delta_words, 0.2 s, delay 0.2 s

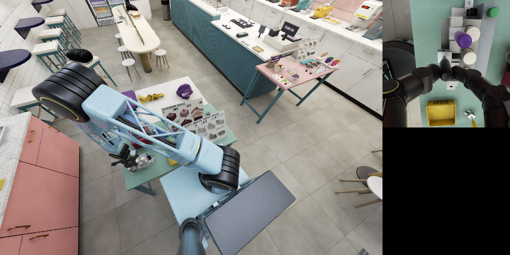R -424 954 289, -6 100 3, -40 -5 92, 11, tips 0 -19 174, 30 95 176, 0 16 177, -30 94 176. Base. Camera 1165, 0 84 54, 100 0 0

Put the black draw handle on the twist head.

R left 9 away 18 tipaway 0 close 11t500527487i500500500m500458474r500500500 B500500500
